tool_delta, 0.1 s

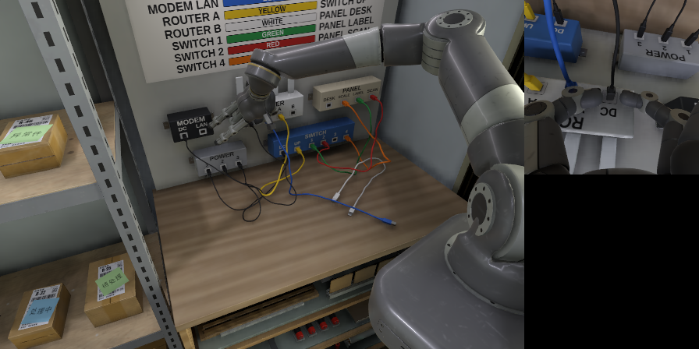R -56 483 941, -20 81 55, -90 7 -42, 21, tips 0 -24 158, 30 124 158, 0 21 160, -30 124 158. Base. Camera 711, -2 59 81, 100 4 0

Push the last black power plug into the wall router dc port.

R501499492500500500501t500499500i500501500m500500500r500500500 B500500500
